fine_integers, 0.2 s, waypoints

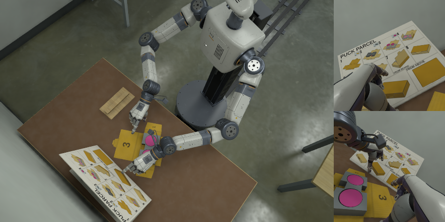R 683 89 88, 36 30 -88, 84 32 45, 71, tips 15 -12 123, 16 105 124, 6 44 74, -10 40 66, -21 39 59. L 833 250 94, 57 -18 -81, -82 -14 -55, 67, tips 15 10 123, 15 -101 125, 6 -43 74, -10 -40 66, -22 -39 59. Base. Camera 880 485 1360, -27 -28 -92, -82 58 7
68338,8929,8792,16154,24344,6976,7103,1454,-1176,12298,1557,10489,12402,628,4364,7445,-985,3996,6623,-2128,3946,5945,83331,24977,9424,-20342,18597,-8191,6706,1484,972,12343,1499,-10148,12508,624,-4321,7411,-1006,-3988,6589,-2170,-3900,5908,0,0,0

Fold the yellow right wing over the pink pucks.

68343,8918,8794,16153,24349,6987,7145,1461,-1177,12298,1571,10597,12418,629,4372,7445,-994,4003,6569,-2110,3947,5954,85102,25242,9423,-18740,19399,-8077,7063,1494,1136,12312,1497,-10508,12409,625,-4357,7337,-1020,-3991,6550,-2129,-3947,5881,-20,-6,2
